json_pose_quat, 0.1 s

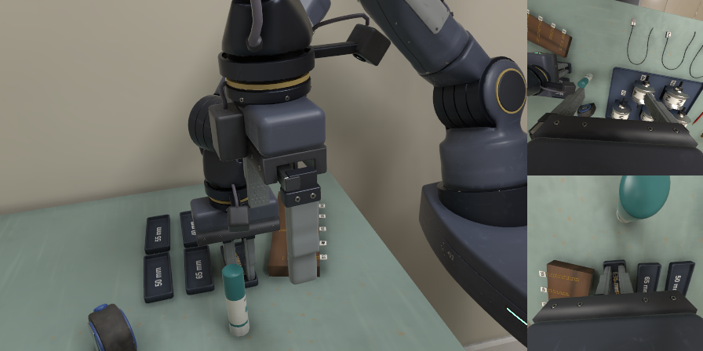R 501 -118 16, 0 0 -100, 100 -5 0, 12. L 499 73 213, 0 0 -100, 0 100 0, 110. Camera 591 391 435, -23 -86 -46, -96 29 -7
{"right": {"position": [0.501, -0.118, 0.016], "rotation": [0.000, -0.723, -0.691, 0.000], "gripper": 0.012}, "left": {"position": [0.499, 0.073, 0.213], "rotation": [0.001, 0.000, -1.000, 0.000], "gripper": 0.110}}

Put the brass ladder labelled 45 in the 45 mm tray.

{"right": {"position": [0.501, -0.117, 0.025], "rotation": [0.001, -0.722, -0.692, 0.000], "gripper": 0.025}}
